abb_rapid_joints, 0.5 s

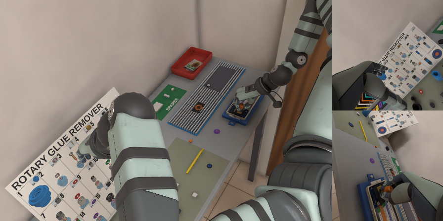R joints 116 62 -2 134 -27 37 -104, 361 -266 45, 14 -6 -99, 90 42 10, 0, tips 12 34 104, 21 47 105, 4 41 104, -8 36 47. L joints 147 62 57 121 72 0 -34, 468 293 331, 0 0 -100, -100 0 0, 81, tips 13 10 103, 18 -89 104, 3 -89 105, -11 -90 102. Torso joints 826. Base. Camera 90 513 879, 45 -54 -71, -83 -54 -11
T_ROB_R: MoveAbsJ [116.3,62.3,-2.3,133.7,-27.4,37.0,-104.0], vmax, fine, tool0;
T_ROB_R: g_MoveTo 0.0;
T_ROB_R: Set_thumb [12.0,33.8,104.0];
T_ROB_R: Set_index [20.5,46.7,105.3];
T_ROB_R: Set_middle [4.4,41.1,104.0];
T_ROB_R: Set_ring [-8.4,36.0,46.8];
T_ROB_L: MoveAbsJ [147.4,62.1,56.5,120.5,72.2,-0.5,-34.3], vmax, fine, tool0;
T_ROB_L: g_MoveTo 80.6;
T_ROB_L: Set_thumb [12.6,10.3,103.3];
T_ROB_L: Set_index [17.7,-89.0,104.3];
T_ROB_L: Set_middle [3.4,-89.5,105.3];
T_ROB_L: Set_ring [-10.6,-90.1,102.1];
Set_torso [825.7];
Set_base [0.0,0.0,0.0];

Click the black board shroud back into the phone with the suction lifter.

T_ROB_R: MoveAbsJ [113.3,63.5,-0.7,134.0,-30.0,38.9,-106.4], vmax, fine, tool0;
T_ROB_R: Set_thumb [13.1,41.6,101.5];
T_ROB_R: Set_index [19.2,41.5,103.4];
T_ROB_R: Set_middle [4.4,38.1,102.0];
T_ROB_R: Set_ring [-8.3,36.0,46.7];
T_ROB_L: MoveAbsJ [147.4,62.1,56.5,120.6,72.2,-0.4,-34.3], vmax, fine, tool0;
Set_base [0.1,0.1,0.0];
